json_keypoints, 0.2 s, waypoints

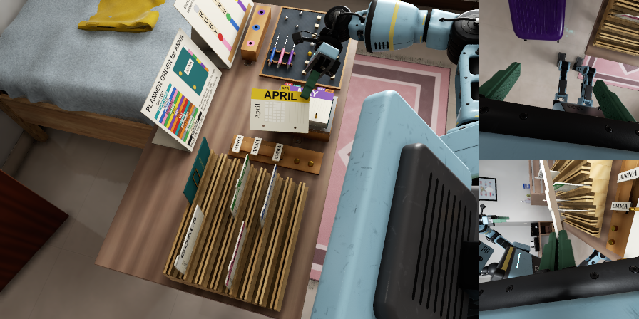R 434 -440 199, 21 94 -26, 26 -31 -92, 2. L 370 224 389, 0 0 -100, 0 -100 0, 110. Base. Camera 356 151 1036, 20 -40 -89, -95 -29 -9
{"right": {"points": [409.2, -553.3, 230.5, 431.1, -436.7, 209.4, 436.8, -443.4, 189.3]}, "left": {"points": [369.4, 224.7, 508.7, 369.7, 159.5, 388.9, 369.5, 289.5, 388.6]}, "base": [0.0, 0.0, 0.000]}

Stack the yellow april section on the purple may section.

{"right": {"points": [342.9, -637.5, 176.2, 386.6, -525.5, 169.2, 387.3, -528.8, 149.5]}, "left": {"points": [369.6, 224.6, 508.7, 369.8, 159.5, 388.7, 369.6, 289.5, 388.6]}}
